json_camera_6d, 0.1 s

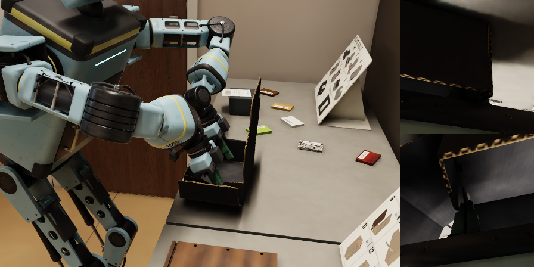R 58 147 1150, 48 83 28, 20 -42 89, 2. L 94 65 1376, 52 82 25, 23 -41 88, 13. Base. Camera 669, 1 -90 -43
{"right": {"position": [0.058, 0.147, 1.150], "rotation": [-0.855, 0.364, 0.369, 0.204, -0.418, 0.885], "gripper": 0.002}, "left": {"position": [0.094, 0.065, 1.376], "rotation": [-0.826, 0.400, 0.398, 0.227, -0.409, 0.884], "gripper": 0.013}, "base": [0.000, 0.000, 0.000]}

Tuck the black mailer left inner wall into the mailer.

{"right": {"position": [0.059, 0.150, 1.150], "rotation": [-0.860, 0.353, 0.369, 0.209, -0.417, 0.885], "gripper": 0.000}, "left": {"position": [0.097, 0.076, 1.386], "rotation": [-0.803, 0.415, 0.427, 0.218, -0.462, 0.860], "gripper": 0.024}, "base": [0.000, 0.000, 0.000]}
